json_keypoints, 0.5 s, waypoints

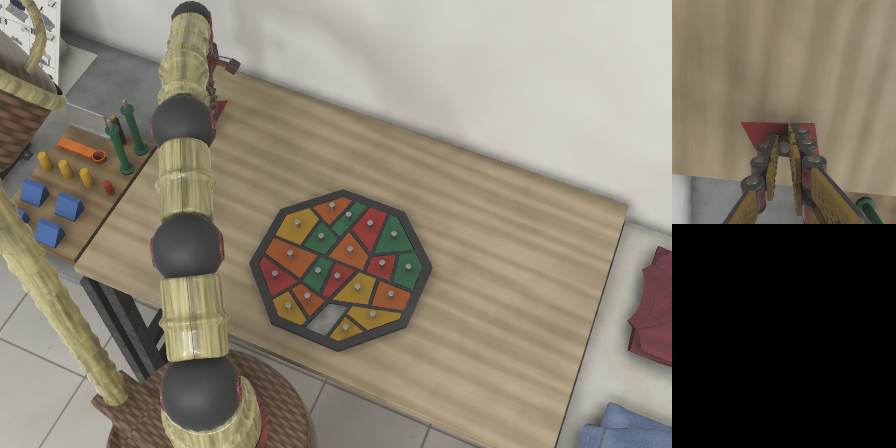R 637 558 68, 1 0 -100, -94 -35 -1, 10. Base. Camera -194 -435 1550, 42 32 -85, 59 -81 -1
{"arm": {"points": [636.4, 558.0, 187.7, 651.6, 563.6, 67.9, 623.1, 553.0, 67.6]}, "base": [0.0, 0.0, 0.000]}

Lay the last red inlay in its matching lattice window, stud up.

{"arm": {"points": [555.5, 390.4, 198.4, 565.3, 392.9, 78.4, 546.1, 387.5, 78.4]}}
